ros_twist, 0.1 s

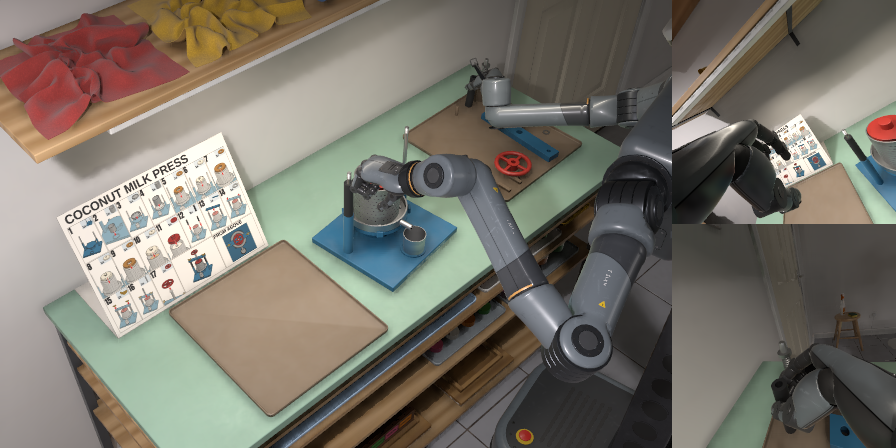R 691 -426 865, 74 -17 -65, -22 -97 0, 14, tips 17 32 123, 25 63 124, 6 63 124, -13 41 58. L 489 399 1162, 34 0 -94, -94 0 -34, 24, tips 17 -18 124, 26 -74 125, 6 -44 75, -13 -40 66. Base. Camera -144 1377 2236, 42 -57 -70, -81 -59 0

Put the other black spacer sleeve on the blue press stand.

right_twist: {linear: {x: 0.008, y: 0.006, z: 0.088}, angular: {x: 0.00, y: 0.00, z: 0.00}}
right_gripper: {position: 0.000}
right_thumb: {thumb_x: 0.000, thumb_y: 0.000, thumb_z: 0.000}
right_index: {index_x: 0.000, index_y: 0.000, index_z: 0.000}
right_middle: {middle_x: 0.000, middle_y: 0.000, middle_z: 0.000}
right_ring: {ring_x: 0.000, ring_y: 0.000, ring_z: 0.000}
left_twist: {linear: {x: 0.000, y: 0.000, z: 0.000}, angular: {x: 0.00, y: 0.00, z: 0.00}}
left_gripper: {position: 0.024}
left_thumb: {thumb_x: 0.000, thumb_y: 0.000, thumb_z: 0.000}
left_index: {index_x: 0.000, index_y: 0.000, index_z: 0.000}
left_middle: {middle_x: 0.000, middle_y: 0.000, middle_z: 0.000}
left_ring: {ring_x: 0.000, ring_y: 0.000, ring_z: 0.000}
cmd_vel: {linear: {x: 0.000, y: 0.000}, angular: {z: 0.00}}
